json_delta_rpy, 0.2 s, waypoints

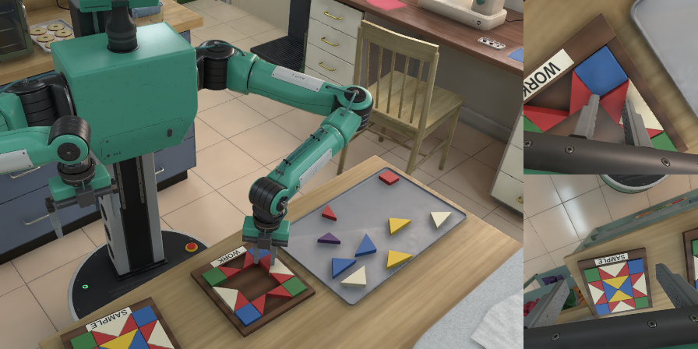R 443 -234 1042, 0 0 -100, 0 100 0, 110. L 531 154 815, 0 -1 -100, 61 79 0, 30. Base. Camera 1350 -375 1853, -67 41 -62, 50 86 4

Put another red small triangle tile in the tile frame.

{"right": {"position": {"x": -0.2, "y": 0.5, "z": 0.2}, "rotation": {"roll": 0.0, "pitch": -0.1, "yaw": 0.0}}, "left": {"position": {"x": -0.6, "y": -0.1, "z": -0.8}, "rotation": {"roll": 0.2, "pitch": 0.2, "yaw": 0.7}, "grip": 0.30}, "base": {"forward": -0.4, "left": -0.1, "turn_left": 0.0}}
